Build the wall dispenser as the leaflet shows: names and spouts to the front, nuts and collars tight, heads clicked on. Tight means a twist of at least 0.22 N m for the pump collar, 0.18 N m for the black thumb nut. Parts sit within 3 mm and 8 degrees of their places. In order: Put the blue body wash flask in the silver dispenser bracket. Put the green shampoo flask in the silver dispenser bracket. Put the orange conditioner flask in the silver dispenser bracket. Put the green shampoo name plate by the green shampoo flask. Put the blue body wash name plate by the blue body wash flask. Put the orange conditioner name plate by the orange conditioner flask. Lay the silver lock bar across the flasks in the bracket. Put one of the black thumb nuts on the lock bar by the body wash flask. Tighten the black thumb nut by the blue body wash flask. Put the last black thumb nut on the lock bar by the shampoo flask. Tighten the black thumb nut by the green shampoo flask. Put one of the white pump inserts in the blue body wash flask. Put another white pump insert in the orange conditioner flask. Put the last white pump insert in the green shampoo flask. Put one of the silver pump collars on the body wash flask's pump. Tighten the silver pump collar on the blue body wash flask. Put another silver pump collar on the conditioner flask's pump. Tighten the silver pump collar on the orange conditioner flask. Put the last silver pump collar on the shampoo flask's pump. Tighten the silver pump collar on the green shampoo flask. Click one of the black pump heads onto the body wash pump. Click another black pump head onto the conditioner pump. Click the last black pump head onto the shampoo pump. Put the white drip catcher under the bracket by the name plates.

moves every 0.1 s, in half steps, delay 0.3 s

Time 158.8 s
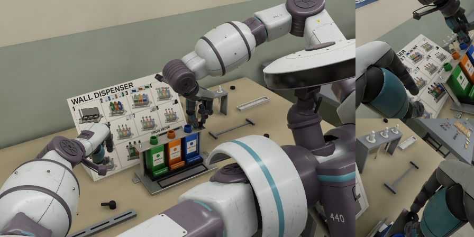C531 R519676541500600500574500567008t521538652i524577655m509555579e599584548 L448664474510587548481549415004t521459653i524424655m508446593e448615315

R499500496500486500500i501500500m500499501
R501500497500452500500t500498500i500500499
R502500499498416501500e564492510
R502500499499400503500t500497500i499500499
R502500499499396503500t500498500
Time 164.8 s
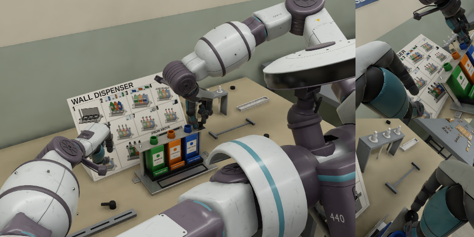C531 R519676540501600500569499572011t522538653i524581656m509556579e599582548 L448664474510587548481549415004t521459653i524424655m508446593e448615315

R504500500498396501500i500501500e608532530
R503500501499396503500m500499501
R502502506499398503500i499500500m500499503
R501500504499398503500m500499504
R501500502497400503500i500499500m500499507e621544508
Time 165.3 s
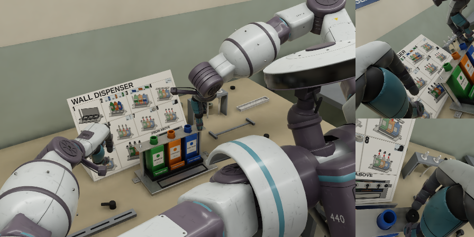C531 R519676540502600500487500599014t522535653i524584655m509556579e622586553 L448664474510587549482550415004t521459653i524424655m508446593e449616315

R501500502497410503500t499499500i500499500m500500507
R501498504496418501500m499500507
R500500504496424501500m499500506e562532500
R498500505496432501500
R499500503496436501500
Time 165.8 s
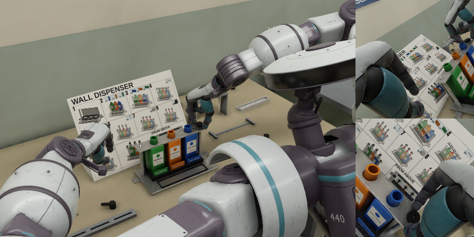C531 R519676540502600501416501553014t522534653i523583655m509555588e648596556 L448664474510587549481550415004t521459653i524424655m508446593e449616315

R498500501496438501500m500500501
R497500503496438501500e508564516
R497500503496436500500
R499500503496434500500m500500501
R498500501496430500500
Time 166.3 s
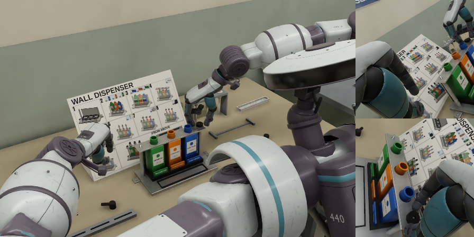C531 R518676540501600502400501496014t521534653i523583655m508554592e654606557 L448664474510587548481550415004t521459653i524424655m508446593e448616315

R496500501496424500500
R496500501496428500500
R496500501496456500500
R497500499497484499500
hold
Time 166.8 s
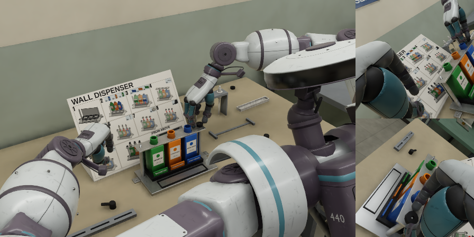C531 R518676541500600501423500436014t521534653i523583655m508554593e646623562 L448664474510587548481549415004t521459653i524424655m508446593e448615315

hold
R503500501499504498500t500502500i500497500
R501500502499514498500t500505500i500494500e509482496
R503500501502538499500
R504500499502564499500t500499500i501494500
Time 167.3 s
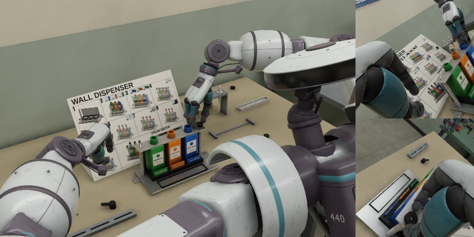C531 R518676541500600500427500432013t521534653i523582655m508554593e644624563 L448664474510587548481549415004t521459653i524424655m508446593e448615315

R506500498503574501500t500502499i500497499e547450482
R503500497503570501500t501506499i501492498m500500498
R502502499503566501500t502512497i502489496m500499496e525438482
R503500501503564503500t502512497i502488496
R504500500503564503500i502488496m500500496e509468490
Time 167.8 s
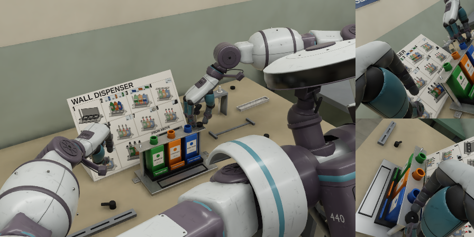C531 R518676541502600500403502477009t521536653i523578655m508554593e653613559 L448664474510587548481550415004t521459653i524424655m508446593e449616315

R504500500503564501500m500500496e499508503
R503500501503566501500m500500496e490544514
R502500499503572501500t503510498m500500496
R504498499503578501500
R503498497503584501500m500500496
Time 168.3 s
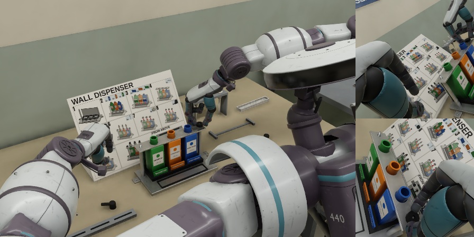C531 R519676540501600499409501542007t521538652i524578655m508554585e653609558 L448664474510587548481549415004t521459653i524424655m508446593e448615315

R503500497504592500500e413474507
R503500497504598499500m500501497e387468502
R500498496504602499500e375470498
R500498496503604497500e372462489
R500500494502604495500m500501498e369418466
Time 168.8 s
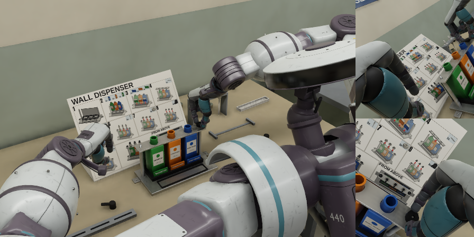C531 R520677540500600499461501592007t522539653i524579655m508554581e635606560 L448664474510587548481549415004t521459653i524424655m508446593e448615315

R498500494502606495500e379410456
R499498496502606495500e389420450
R499500496502594495500e408430449
R499498496502556495500e442454464
R499498498501520497500
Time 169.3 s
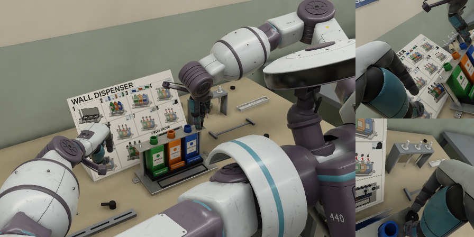C531 R519676540499600499555501584008t522539653i524579655m508556578e605589552 L448664474510587548481549415004t521459653i524424655m508446593e448615315

R501498497499504498500
R501500497
Rt500506499i501490498
R499500498500498500500t500502500i500497500
R499500498500494500500t500499500i500501500
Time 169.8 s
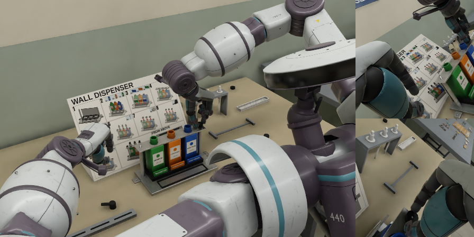C531 R519676540500600500574500567008t522539653i524578655m508556578e598583548 L448664474510587548481549415004t521459653i524424655m508446593e448615315

R499500498500492500500
R501500497500484500500i500500499
R501502497500450500500t500499500i500500499e533488502
R502502499498414501500t500498500i500501500
R504500500498398501500e589498515
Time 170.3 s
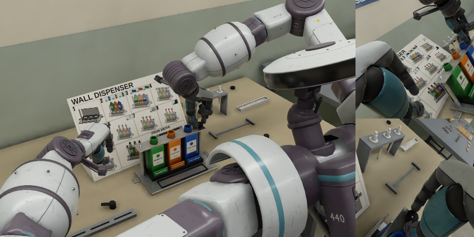C531 R519676540501600500569500572010t522538653i524581655m508556578e599583548 L448664474510587548481549415004t521459653i524424655m508446593e448615315

R504498500498396501500t500498500e608530530
R503498501499396503500e622554535
R501502504499396503500i500499499
R501502504499398503500e628546516
R501500502497402503500
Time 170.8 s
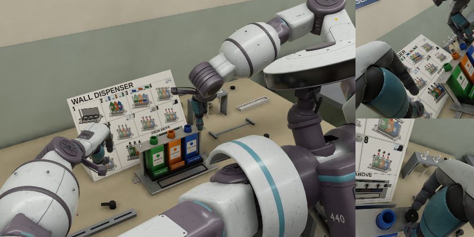C531 R520676540502600500487500599014t522535653i523583655m508556578e622587554 L448664474510587549481550415004t521459653i524424655m508446593e448616315

R501498502496410501500e601538502
R501500504496418501500m500500501
R499500503496424501500e559530499
R497500503496430501500
R497500503496434501500e531526503
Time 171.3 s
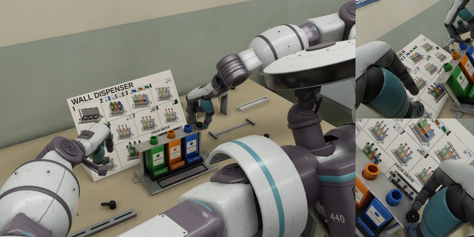C531 R520676540503600501416502554013t522535653i523583654m508556578e648597556 L448664474510587549481550415004t521459653i524424655m508446593e449616315

R499500503494436502500t500499500m500499505
R499500503494436502500m500498509e508570516
R497500503496436501500m500498509
R497502503496434500500m500500506
R497498503496428500500m500501504
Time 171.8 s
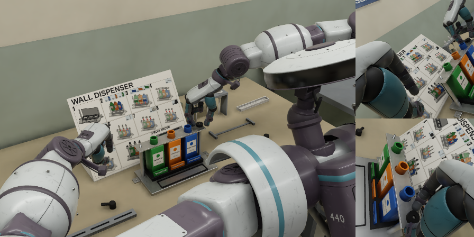C531 R519676540501600501400501495013t522535653i523582654m508554584e654607558 L448664474510587548481550415004t521459653i524424655m508446593e448616315

R496500501496424500500m500500503
R496500501496430500500m500500503
R498500501497458499500t499499500
Rm500501501
hold
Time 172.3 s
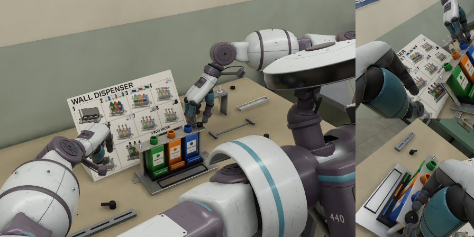C531 R518676541500600501423500436013t522534653i523582654m509553592e646623562 L448664474510587548481549415004t521459653i524424655m508446593e449615315

hold
R497500499500504500500t500502500e504490499
R496502500500512500500t500505500i500497500
R500502500500538500500
R504502499500564500500t500499500e544460486
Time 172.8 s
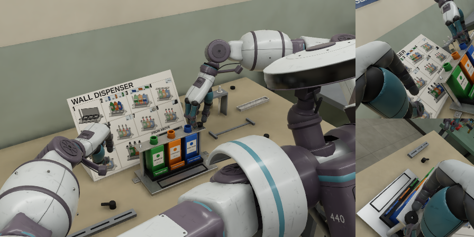C531 R518676541500600500427500432014t521534653i523582654m509554593e644624562 L448664474510587548481549415004t521459653i524424655m508446593e448615315

R504498499501574502500i500497501
R503498497503570501500
R501500497503566501500i500496500e523440483
R501502497503564501500t500503500
R502500499503564501500t501507499i501493498m500500498e507466491
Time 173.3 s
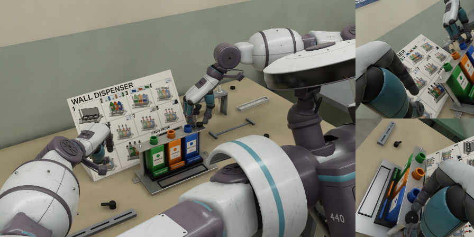C531 R518676541501600500403501478012t521534653i523579655m509554593e653613559 L448664474510587548481550415004t521459653i524424655m508446593e448616315

R503500501503564501500t501512498i501490497m500499496e497510503
R503500501503564501500t502511497i502488496e492542514
R503500501503570503500t501512497i502487496m500500496e473532513
R504500500503580501500t501511497m500500496
R504498499503586501500m500500496
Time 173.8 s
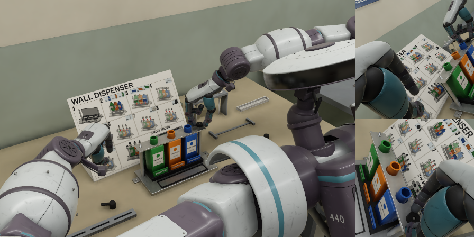C531 R519676540501600499406501535008t521537653i523577655m509554589e653610559 L448664474510587548481550415004t521459653i524424655m508446593e448615315

R501498497504592499500m500500496e406468506
R503498497503598497500e385460501
R502498495503602497500m500500496e377464498
R502498495503604497500e374460488
R500500494502602495500t501509498m500501497e372420467
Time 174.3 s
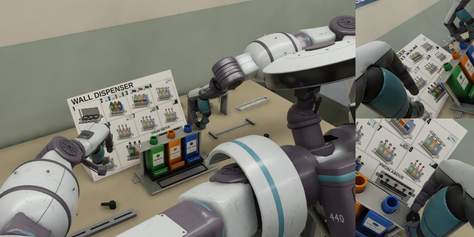C531 R519677540499600498462501592007t522538653i524578655m509554583e634607560 L448664474510587548481549415004t521459653i524424655m508446593e448615315

R500500494502602495500e380406454
R500498494502604495500e389410446
R498498494500596494500t500509498m500501499e409432451
R498498494500558496500
Re476488488
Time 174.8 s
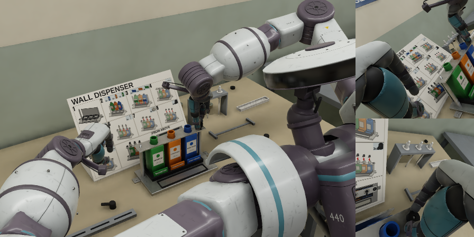C531 R519677541499600500554501584008t522539653i524579655m509555580e605589552 L448664474510587548481549415004t521459653i524424655m508446593e448615315

hold
hold
R499498498500500500500
hold
hold
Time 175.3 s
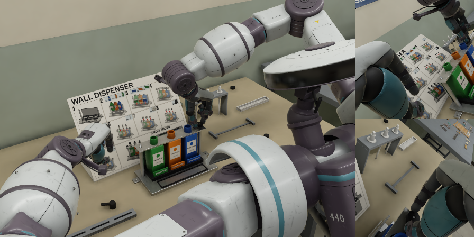C531 R519676541500600500574500567008t522539653i524579655m509556579e598584548 L448664474510587548481549415004t521459653i524424655m508446593e448616315

hold
R500500500500500500500
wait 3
R500500496499498498500t500508498i502487497
R500500494497494497500t500504499i501494499
R500500494497492499500t500499500i500500499
R500500494500486500500i500500499
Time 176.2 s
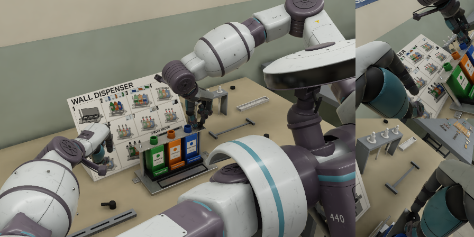C531 R519676541499600501574500567008t521538653i524578655m509556579e598584548 L448664474510587548481549415004t521459653i524424655m508446593e448616315

R502500495500452500500
R503500497498416501500t500498500i500499500e564490510
R504500499498398501500t500497500i499500500
R503498501499394503500i500501500
R503500501499394503500e624548532
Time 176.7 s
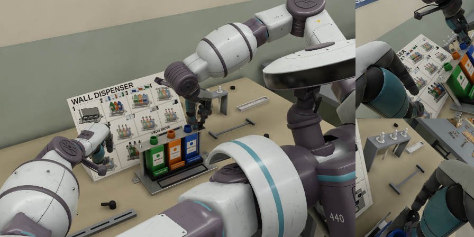C531 R519677540501600500554500584011t522537653i523582655m509556579e605583550 L448664474511587548482550415004t521459653i524424655m508446593e448616315

R501500502499396503500i500500499
R501502504499398503500
R501500504499400503500m500500501e621544508
R501500502497406503500t500499500m500499507
R501500502496416501500m500500507
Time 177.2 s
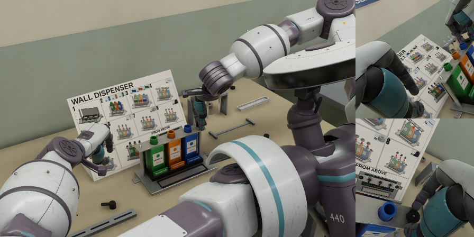C531 R519677540502600500452501588014t522535653i523583655m509556579e634592556 L448664474510587549481550415004t521459653i524424655m508446593e448616315

R500500504497430503500m500501506e557528498
R498500505497460503500m500501504
hold
Rm500500503
Ri500499500
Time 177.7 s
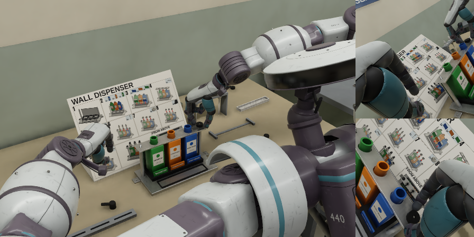C531 R519676541501600501409501541015t521534653i523583654m509556586e651599556 L448664474510587548481550415004t521459653i524424655m508446593e448616315

Rt500501500m500499504
R502500499501504502500t500504500i500496500
R502500499501518502500m500499503e498514505
R504500499500548500500t500504500i501496500e479548519
R501500497500576500500t500499500i500500501e453540522
